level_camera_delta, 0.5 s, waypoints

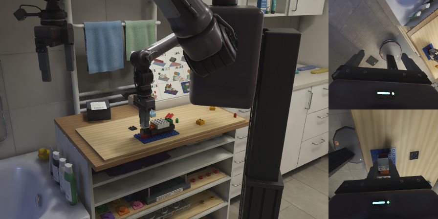R -81 528 1253, 0 100 0, -57 0 82, 30. L -278 194 805, 0 100 0, 21 0 98, 110. Base. Camera 618, 0 35 94, 100 -1 0

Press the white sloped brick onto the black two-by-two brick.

R502509501500500500470 L500500500 B500500500
